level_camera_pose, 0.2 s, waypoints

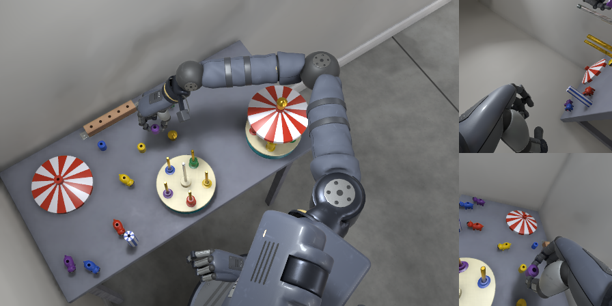R -153 1256 543, 0 98 -19, -100 -1 -5, 9, tips 15 29 124, 15 62 126, 7 45 63, -10 43 56, -22 42 51. L -35 1286 171, -79 60 -15, 62 75 -24, 25, tips 16 -19 107, 17 -75 107, 6 -43 74, -10 -40 66, -21 -39 59. Base. Camera 2216, 4 94 35, 100 -4 0
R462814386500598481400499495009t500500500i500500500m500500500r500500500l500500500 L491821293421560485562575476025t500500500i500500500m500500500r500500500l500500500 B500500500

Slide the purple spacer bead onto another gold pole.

R464809375504598480402500479000t501513497i502487496 Lt500499500m500500499
